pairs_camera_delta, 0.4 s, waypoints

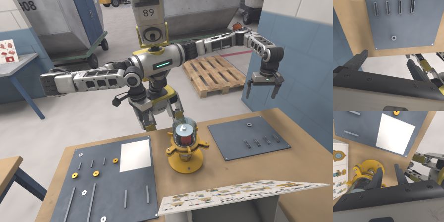R -96 42 700, 10 78 62, -63 -43 64, 34. L 470 -76 815, 9 77 63, -98 -2 17, 110. Base. Camera 676, -10 -77 -63

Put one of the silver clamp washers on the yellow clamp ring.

R: position x=-125 y=+56 z=+47 rotation rx=+0.1 ry=-0.2 rz=+0.3 | L: position x=+0 y=+0 z=+0 rotation rx=+0.0 ry=+0.0 rz=+0.0 | base forward=+0 left=+0 turn_left=+0.0
